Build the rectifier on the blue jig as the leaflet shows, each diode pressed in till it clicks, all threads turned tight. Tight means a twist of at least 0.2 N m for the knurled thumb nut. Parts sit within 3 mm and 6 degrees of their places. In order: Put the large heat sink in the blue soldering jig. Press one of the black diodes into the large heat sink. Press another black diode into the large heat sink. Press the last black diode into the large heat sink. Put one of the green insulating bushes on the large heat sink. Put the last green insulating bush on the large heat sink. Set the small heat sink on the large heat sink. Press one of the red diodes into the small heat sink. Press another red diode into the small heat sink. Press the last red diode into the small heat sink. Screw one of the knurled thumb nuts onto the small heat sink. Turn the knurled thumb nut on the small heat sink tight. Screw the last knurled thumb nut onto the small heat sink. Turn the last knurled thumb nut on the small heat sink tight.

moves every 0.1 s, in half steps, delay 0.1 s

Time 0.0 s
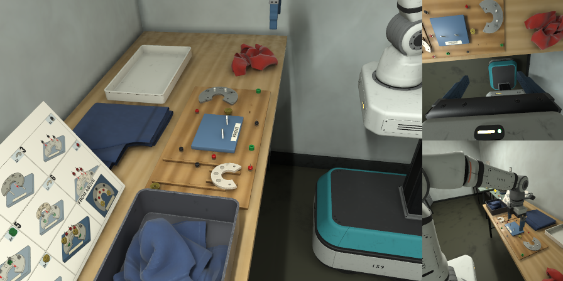C538 R541603526499600499521501598110e631523536

hold
B501500502
B502500508
B504500518
B507500530
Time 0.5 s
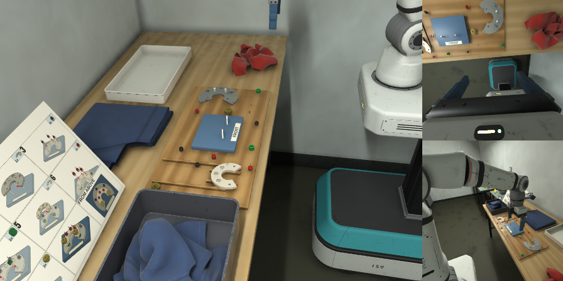C538 R540603526499600499521501598110e631523536

R500500498 B510501542
B512501552
R500500498 B514501563
B516502573
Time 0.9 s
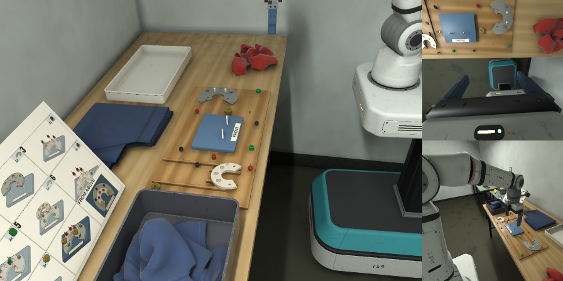C538 R538603516500600499513501599110e627523534

B518503583
R500502498 B520504593
B523505599
B524507603
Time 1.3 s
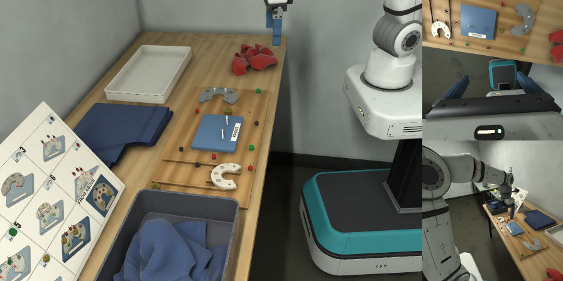C538 R536603496500600499495501600110e622523530

B523506603
B523507605
R502498500 B526511599
B524510598
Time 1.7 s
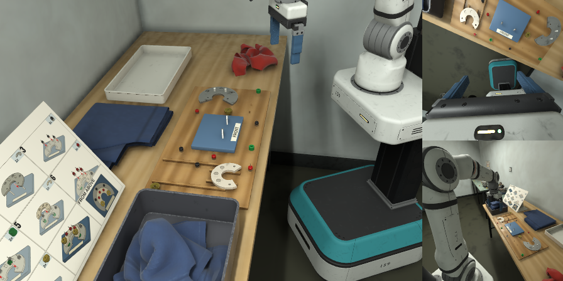C538 R540602466500600499469501595110e614523521

B521508597
B523515587
B523516583
B521512579
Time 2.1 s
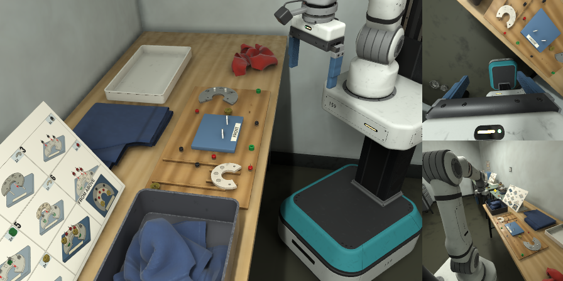C538 R552604436500600500445500583110e609523510

B524517571
B524519567
B519514561
R498490518 B518517557
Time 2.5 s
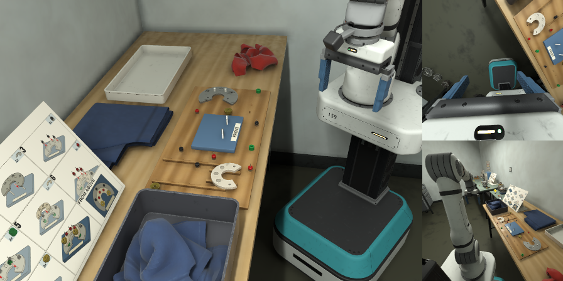C538 R567604417500600500428500569110e606523501

B516520548
B511517544
B510519537
B509521526
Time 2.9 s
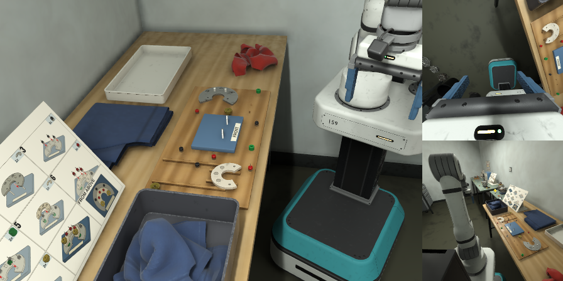C538 R578602407500600499418501558110e605523494

B505521517
R496498504 B502521508
hold
hold
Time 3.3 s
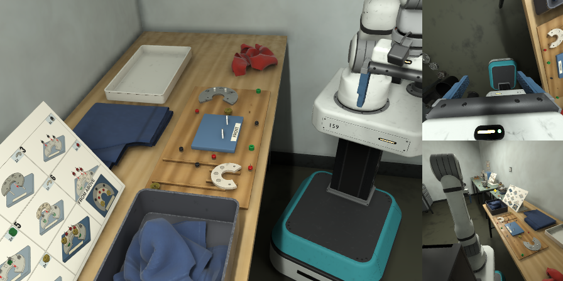C538 R582603402500600499416501554110e604523490

hold
hold
hold
hold
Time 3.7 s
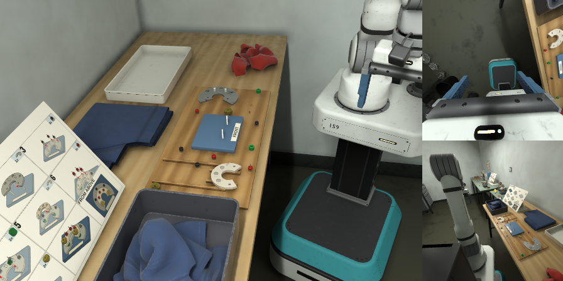C538 R582603402500600499416501554110e604523490

hold
R487510526500516500460 B500500500
R469520553500532500460
R454530579500546500460
R452534597500554500460
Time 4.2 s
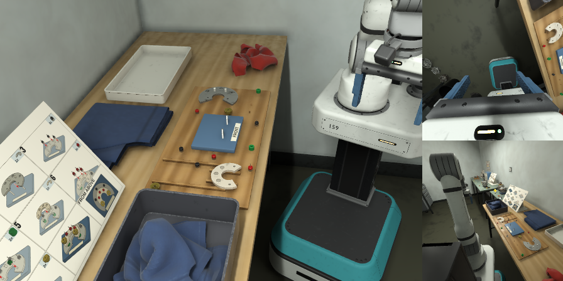C538 R578605406500600499422501563101e604523493

R448538606500562502500
R440542605500564502500
R441542609500564500500
R441540611502564500500
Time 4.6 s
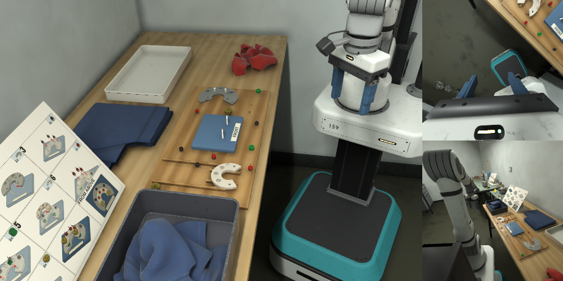C538 R567613427500600499455501589065e607522505

R439542609502566502500
R439542609502566502500
R441542611502566502500
R439542611502564502500
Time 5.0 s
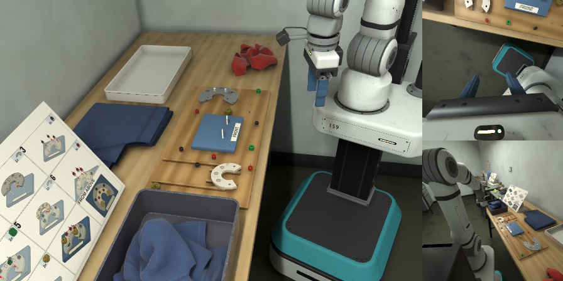C538 R555622450500600499501501600061e612522510

R439542609502564502500
R439542609502564500500
R439542609502566500500
R439542609502566502500
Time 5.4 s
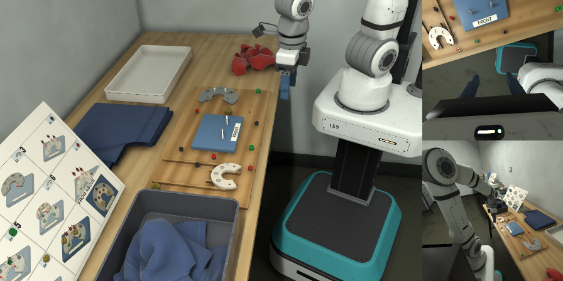C538 R542631473500600499545501589061e612522508

R439542611502564502500
R439542611502564502500
R437542611502566500500
R437542609502566500500
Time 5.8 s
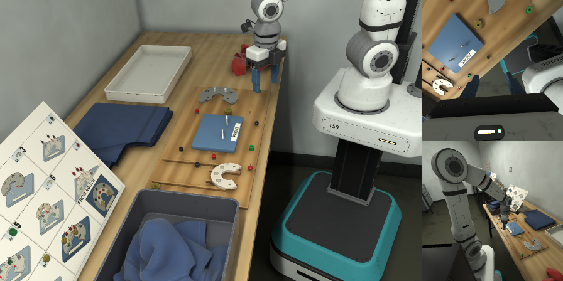C538 R530640495500600499581501559061e601522505

R437544611504564502500
R437544611504564502500
R439548607502564502500
R444554600502562500500
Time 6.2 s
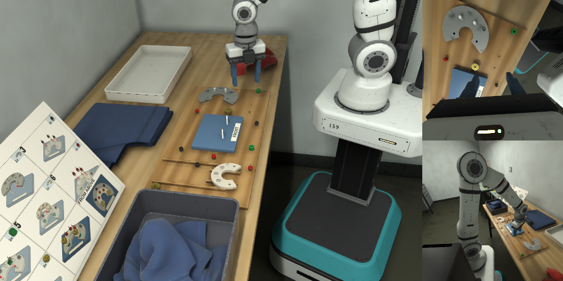C538 R517649518500600499599500515061e583525509

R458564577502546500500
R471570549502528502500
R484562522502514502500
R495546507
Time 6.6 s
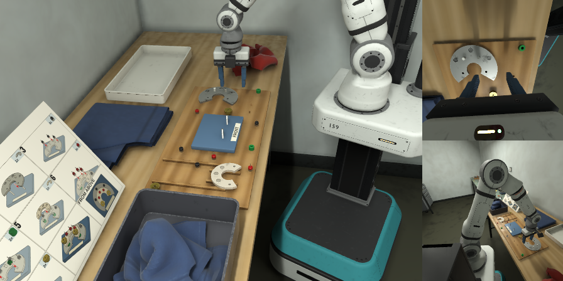C538 R508661534500600499598499481061e566532518

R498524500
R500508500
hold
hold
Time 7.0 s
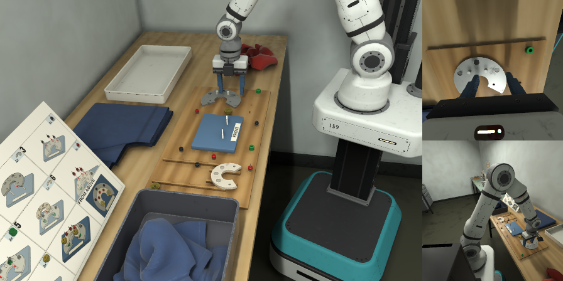C538 R507668535500600500598500479061e561535520

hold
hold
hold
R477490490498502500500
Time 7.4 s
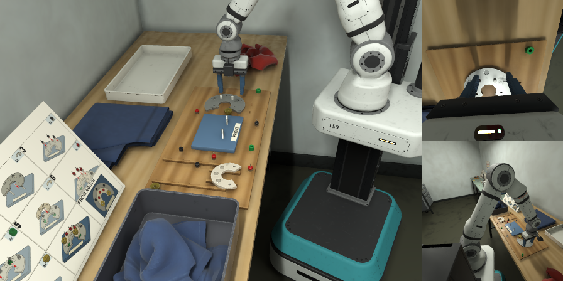C538 R507668535500600500598500479061e561535520

R452482483496506502500
R433482475494508503500
R429486473492508505500
R441496478494506505500
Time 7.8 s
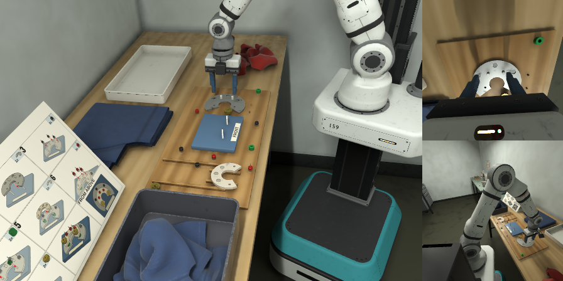C538 R499665532499600498597501476061e558536519

R463506488496504502500
R481506494
hold
R500500500
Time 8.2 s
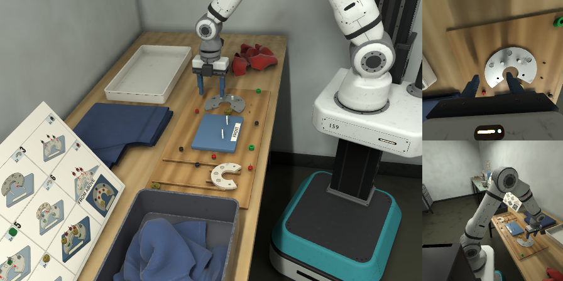C538 R490665528497600495596501473061e554539518

hold
hold
hold
hold
R499518490506494497500
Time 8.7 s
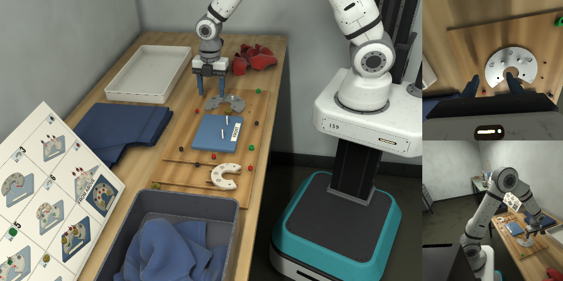C538 R490665528497600495596502473061e554539518

R500536482512488495500
R500540484510490495500
R501530492
hold
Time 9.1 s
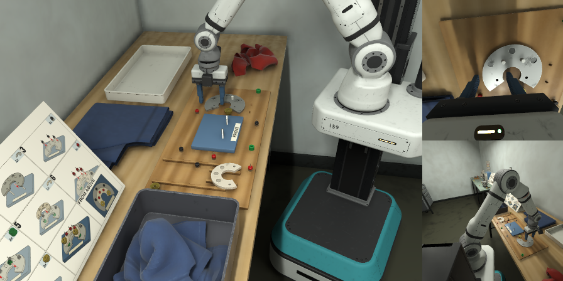C538 R490671526500600500598500478061e550541516

R500506500
hold
R500500500500500500460
R500498500500500500460
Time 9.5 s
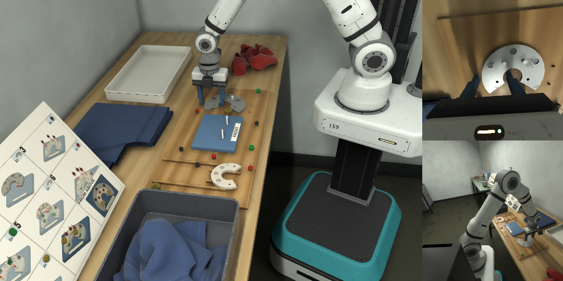C538 R490673526500600500598500478061e548542516

R500500500500500500460
R500500500500500500460
R500500500500500500490
R500500500500500500490
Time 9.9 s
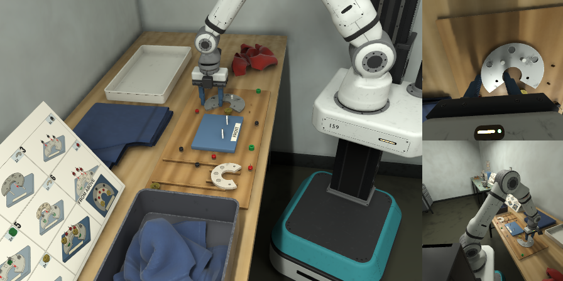C538 R490673526500600500598501478050e548542516

R500500500500500498490
hold
hold
R500500500500500500500
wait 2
R501472490500492500500
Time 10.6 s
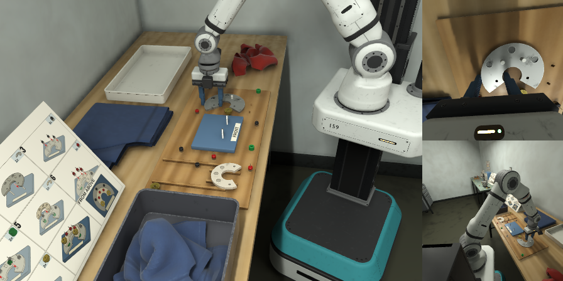C538 R490673526500600500598500478050e548542516

R502446476500480500500
R506442441500448500500
R511458406500416498500
R512472384500400498500
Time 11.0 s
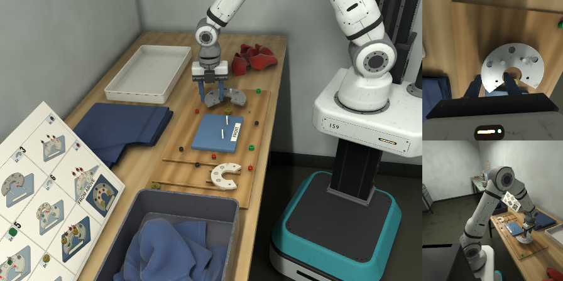C538 R491664517499600500600501504050e554538512

R514476378500396498500
R512480378500396500500
R512482378500396500500
R512490386498404498500
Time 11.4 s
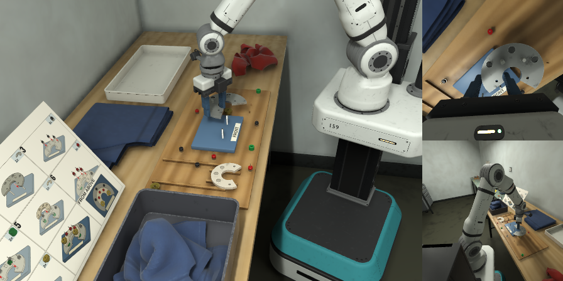C538 R494659492499600501570500572050e559535501

R510496402498416498500
R505512435498446500500
R503522466500476500500
R501520488
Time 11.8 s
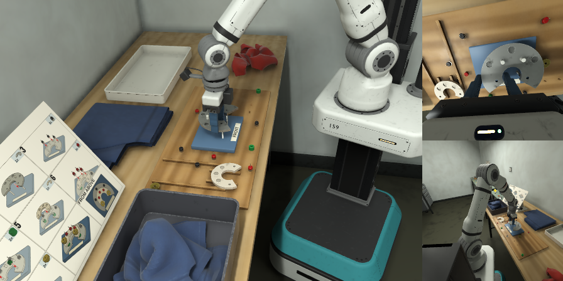C538 R496660474499600500526500596050e560535493

hold
hold
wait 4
R500506498500500502500
R502504496500500504500
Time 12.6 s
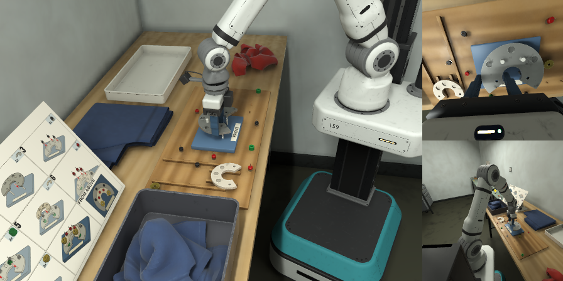C538 R496660474499600501525500597050e559536492

R502500496501500506500
R502498496
R502496496500500504500
R502492496503500506500
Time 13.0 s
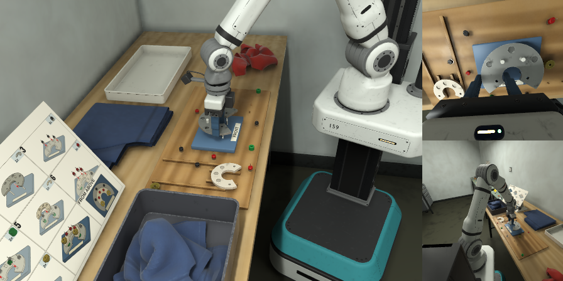C538 R496660473497600501524500597050e560535491

R502492498503500506500
R500498500
R500504500
R500506500
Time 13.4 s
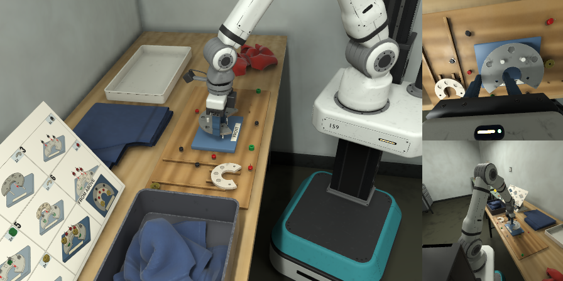C538 R496660472493600502524500597050e562535491

R500508500
R500510500
R500512500
R500494500 B500500500
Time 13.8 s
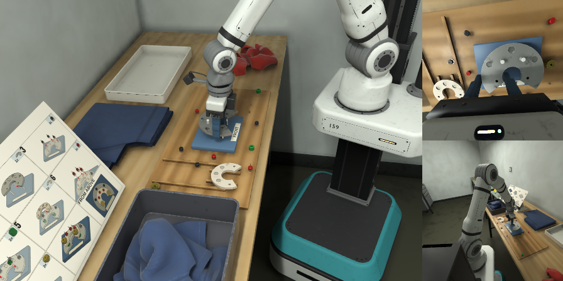C538 R496661472494600502524500597050e560535491

hold
hold
hold
hold
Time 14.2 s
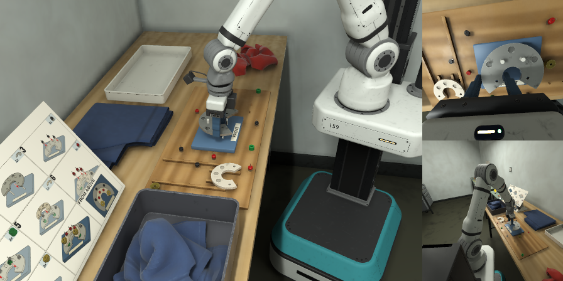C538 R496661472493600502524500597050e561535491

hold
R502494500
R502488500
hold
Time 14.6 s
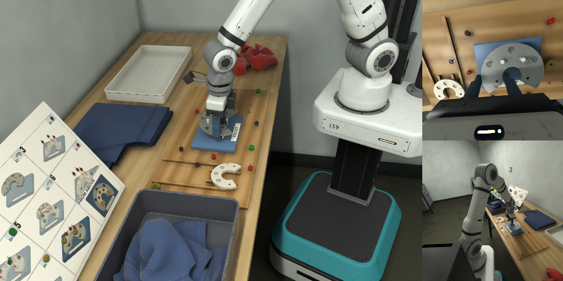C538 R496660472494600502524500597050e561535491

R500494500
hold
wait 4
R500500502
R500504502
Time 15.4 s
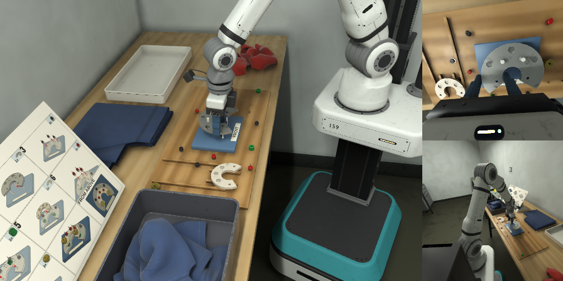C538 R496659472494600502524500597050e562534491

R498506502
R498508500
R500508500
R502510500
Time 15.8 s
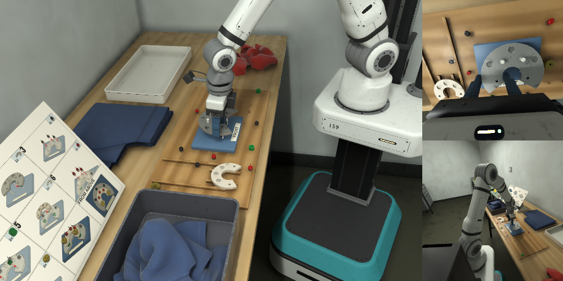C538 R496660472494600502524500597050e561535491

R500510500
R500510500
R500510500
R500510502
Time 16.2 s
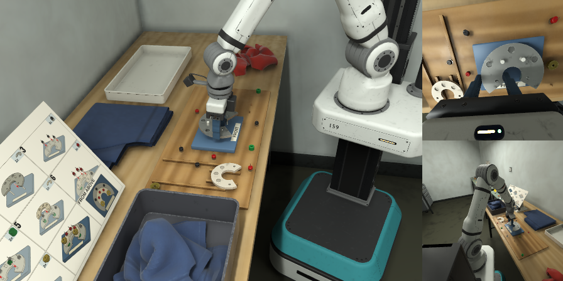C538 R496663472494600502524500597050e560536491

R500510502
R500510500
R500510500
R500510500
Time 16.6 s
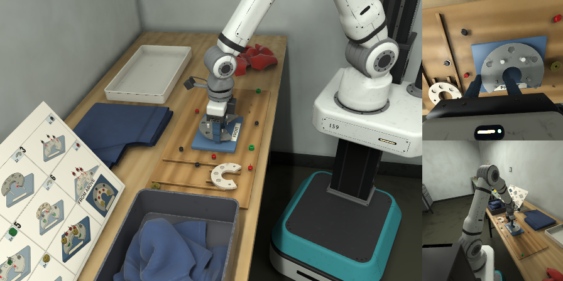C538 R496665472494600502524500597050e558537490

R500510500
R502510500
R502510500
R500508500
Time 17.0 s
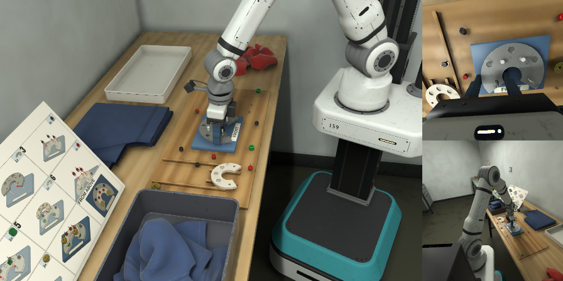C538 R496668472494600502524500597050e556538490

R500506500
hold
R500502502
hold
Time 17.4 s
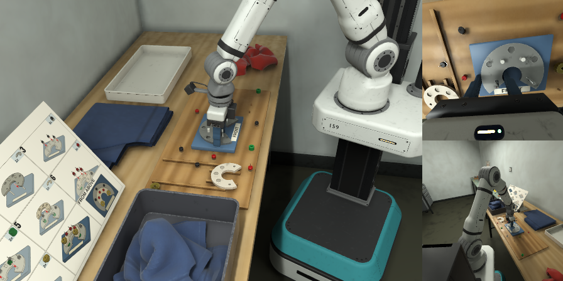C538 R496669472494600502524500597050e556538489

hold
R500498500
hold
hold
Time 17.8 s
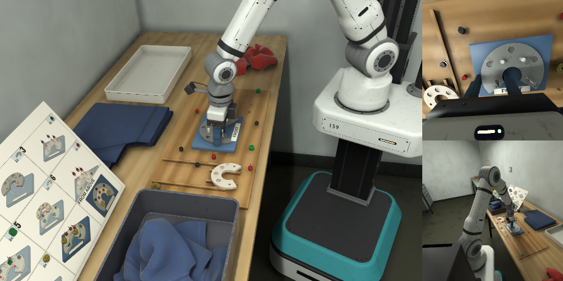C538 R496669472494600502524500597050e556538489

hold
R500500500500500500510
R500500500500500500508
hold
hold
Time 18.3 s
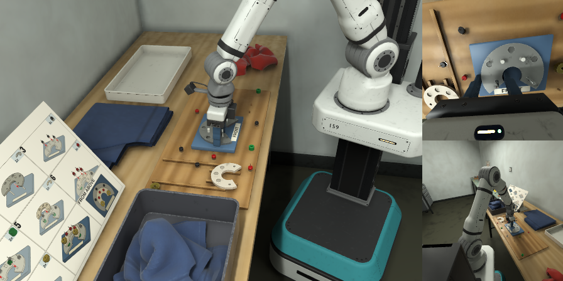C538 R496669472494600502524500597055e556538489

R500490500
R500464502
R500434502500500500464
R498406500
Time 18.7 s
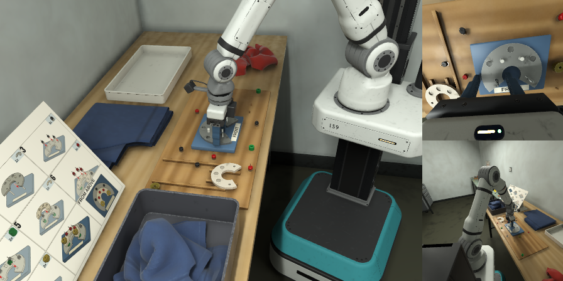C538 R496666472494600502524500597058e558537490

R481408494500500498500
R450440483500498496500
R421486476499498494500
R409528473499498492500
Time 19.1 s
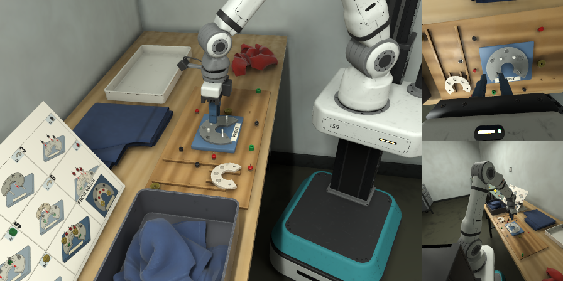C538 R492649471494600501524500597022e564533492

R413552475497498494500
R424562480498498496500
R438560488498498496500
R460552498
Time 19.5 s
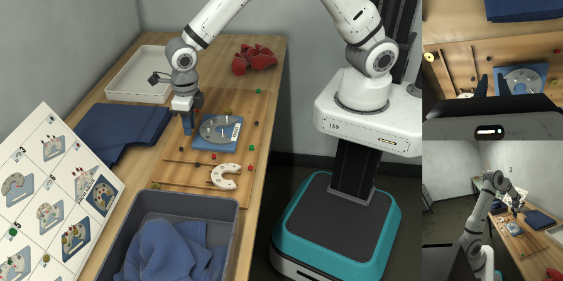C538 R474657466499600500522500598022e547545488

R478536502
R492516501
R500504500500500502500
hold
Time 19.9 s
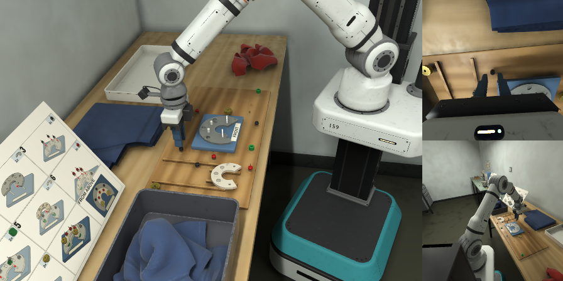C538 R468665465501600500522500598022e540552486

hold
hold
R500516500
R500530500
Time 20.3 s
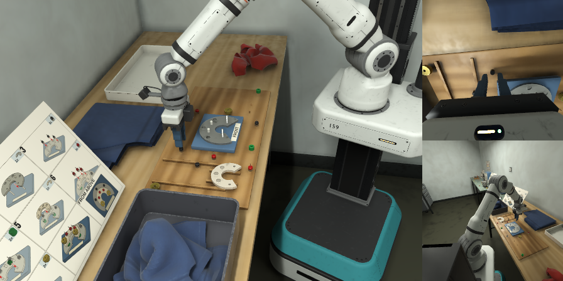C538 R469665465500600500522500598022e540551486

R500532500
R500524500
hold
R500504500
